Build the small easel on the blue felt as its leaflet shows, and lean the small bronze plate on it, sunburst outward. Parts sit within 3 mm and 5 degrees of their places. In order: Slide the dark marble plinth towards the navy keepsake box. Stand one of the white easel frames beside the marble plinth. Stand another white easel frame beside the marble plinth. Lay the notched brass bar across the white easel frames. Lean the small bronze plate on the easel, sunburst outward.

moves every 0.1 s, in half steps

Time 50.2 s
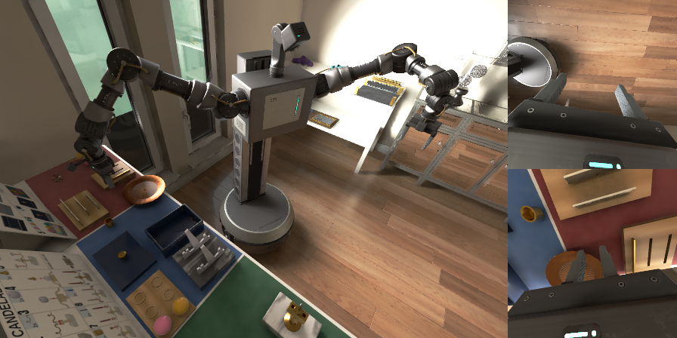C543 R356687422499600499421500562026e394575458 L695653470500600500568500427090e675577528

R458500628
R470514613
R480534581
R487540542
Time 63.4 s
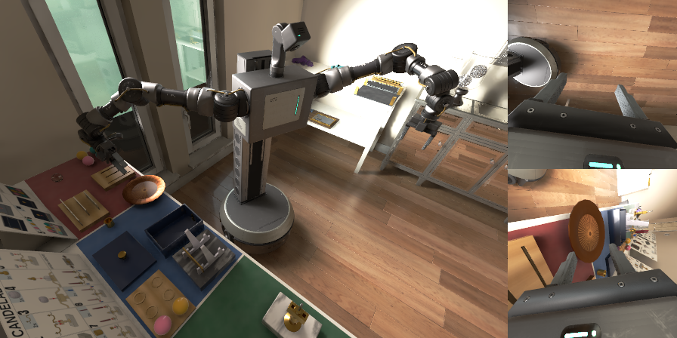C543 R366685441572551453543414472060e383612482 L695653470500600500568500427090e675577527

R528560482
R543560470500502500500
R543546470
R534524480500500500488
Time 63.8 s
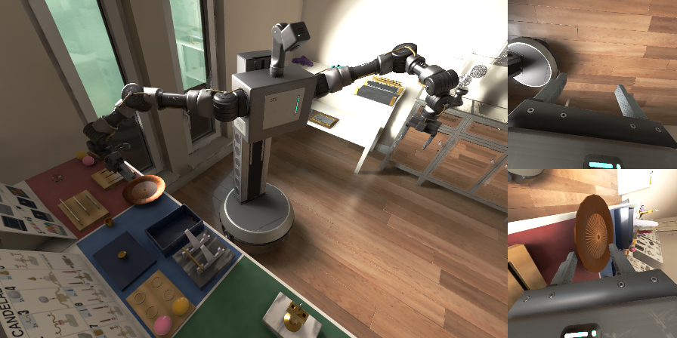C543 R373697436572551453542414472060e383619485 L695653470500600500568500427090e675577528

R517498490498500496500
R507480495495500491460
R500470498493500489500
R500470500493500489500
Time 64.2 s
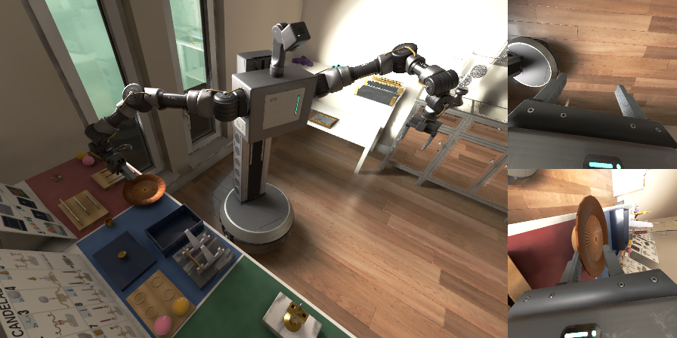C543 R376694435574546451538411474032e383619485 L695653470500600500568500427090e675577528

R500480502495500493500
hold
hold
R500500498500500500480
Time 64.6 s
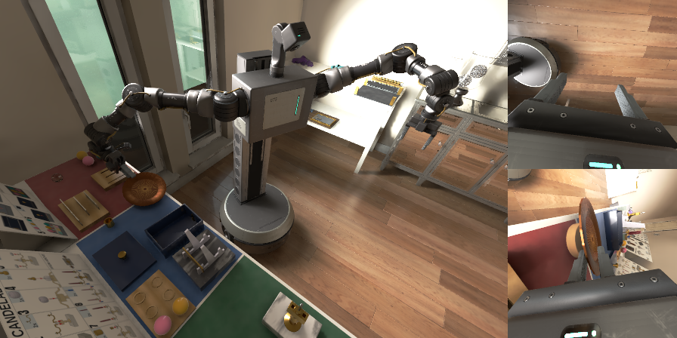C543 R376692435576543450535410476020e383619485 L695653470500600500568500427090e675577528

hold
hold
hold
hold
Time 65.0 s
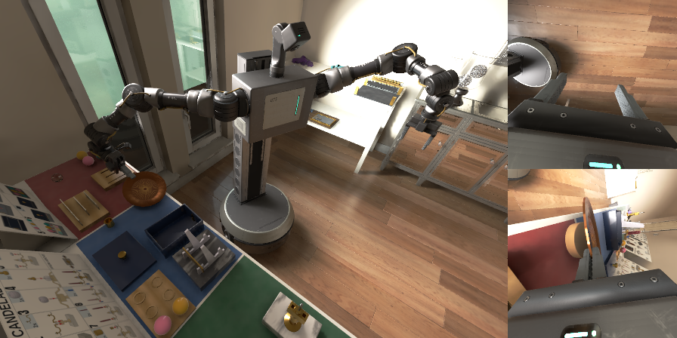C543 R376691435576542450535409477003e383619485 L695653470500600500568500427090e675577528

hold
R500488502
R500472500
R503448490
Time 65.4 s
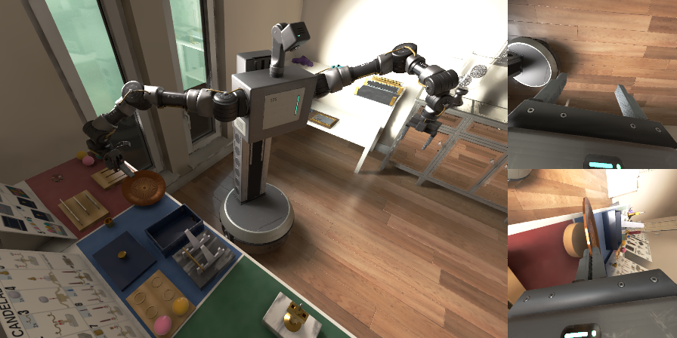C543 R376688435575544451536410476003e383617486 L695653470500600500568500427090e675577527

R507432475
R510424450496498500500e505460507
R513424426494496503500
R517426409493494509500
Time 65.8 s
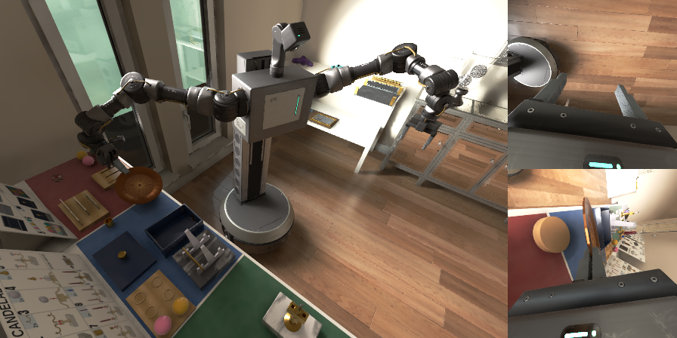C543 R378674424575545451539411478003e384609487 L695653470500600500568500427090e675577527

R518430403492490515500
R520434401489486522500
R524436402487482526500
R531436407485478528500
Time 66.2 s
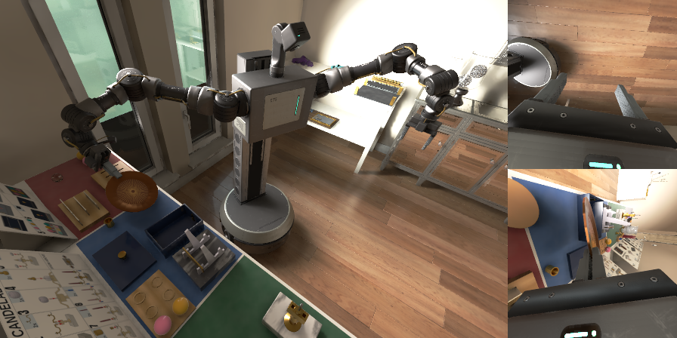C543 R382661404572554456555417489003e384602480 L695653470500600500568500427090e675577528

R541432412486476530500
R555434423486476530500
R564432431485476528500
R578432446485474528500
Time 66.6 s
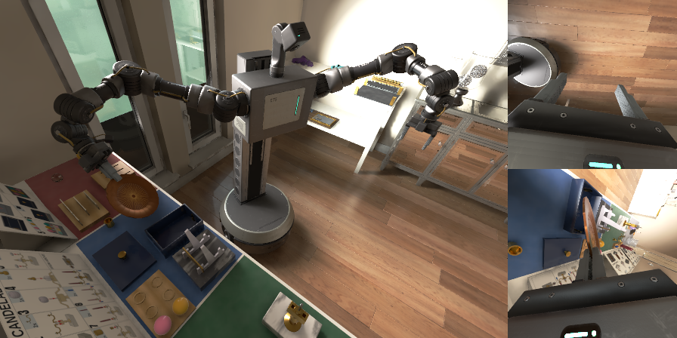C543 R394648389566565462572431507003e386593473 L695653470500600500568500427090e675577527

R587436457487472526500
R597440468487472526500e515454492
R599446473487470526500
R601450473487470526500
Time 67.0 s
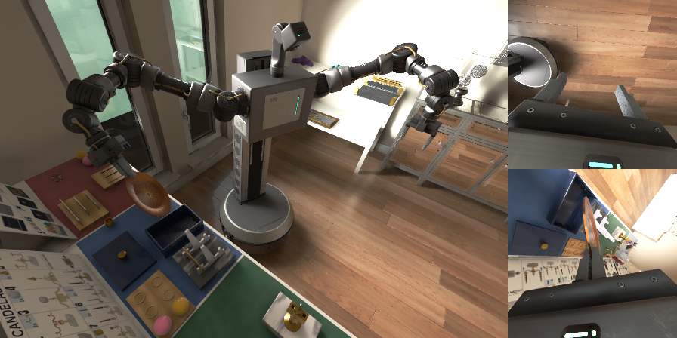C543 R413637382558575469581448527003e389583470 L695653470500600500568500427090e675576527

R603456469489468526500
R604464461489468524500
R605472455489468524500
R604480447489466524500
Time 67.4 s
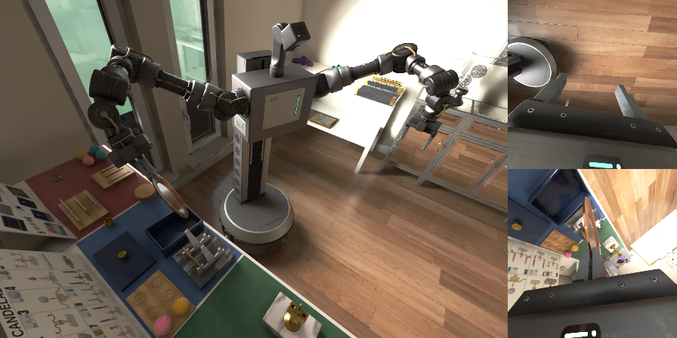C543 R434630374550583475581466549003e393575460 L695653470500600500568500427090e675576528

R599488441491466521500
R597502435492470519500
R590516432494474515500
R574540434495478511500e549488407
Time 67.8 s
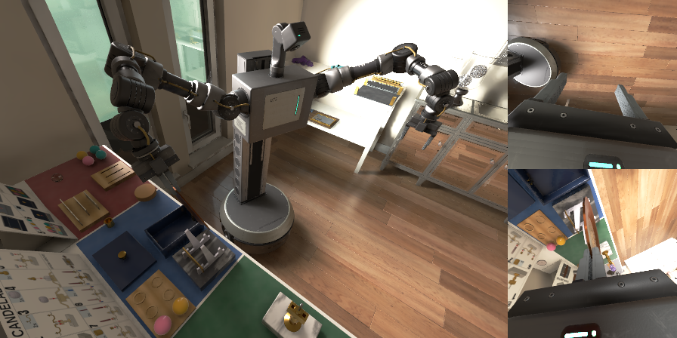C543 R453632362542589481572479566003e403568440 L695653470500600500568500427090e675576528

R555562439497484508500
R527570454497492504500
R508564471
R494546485498498498500
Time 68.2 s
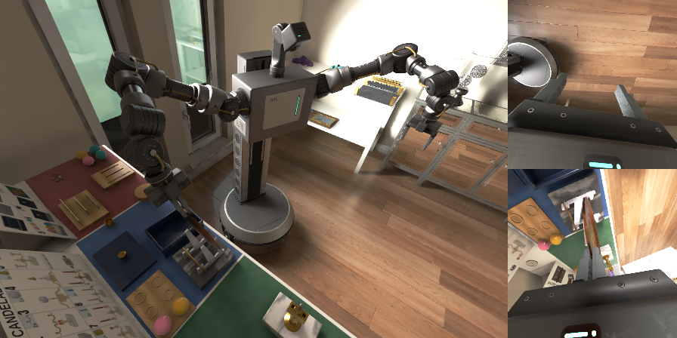C543 R459646353541590482569483570003e408571427 L695653470500600500568500427090e675577528

R493530493
R496512497
R498504498
hold
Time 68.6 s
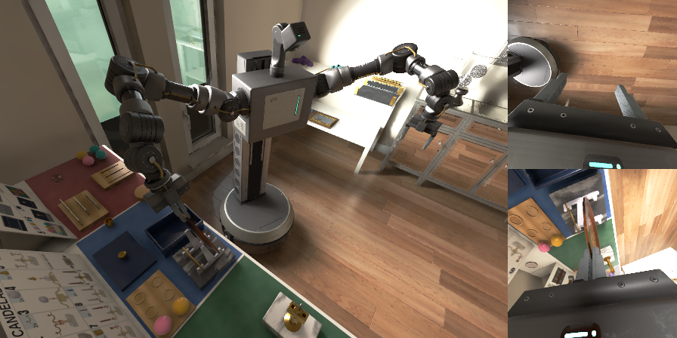C543 R458649352541590482569483571003e408573425 L695653470500600500568500427090e675577528

hold
hold
R500514502500500498500
R502528502501498496500
R502540504
